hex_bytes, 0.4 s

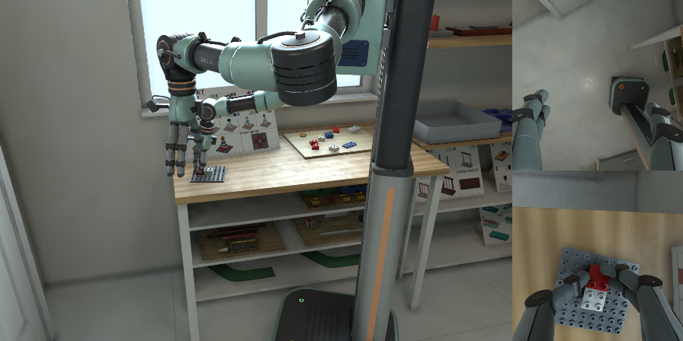R -223 682 1461, -21 98 2, -28 -8 96, 20, tips 0 -20 145, 12 12 144, -12 22 147. L -157 382 878, 0 100 0, 23 0 97, 126, tips 0 75 145, 12 -74 147, -12 -74 147. Base. Camera 717, 0 43 90, 100 1 0

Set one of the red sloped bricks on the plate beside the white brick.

7F27FB8867FF8017E4F6980080C8008008008008007F57F17F77FC7FE800800800000800800800800800800800800800800800800
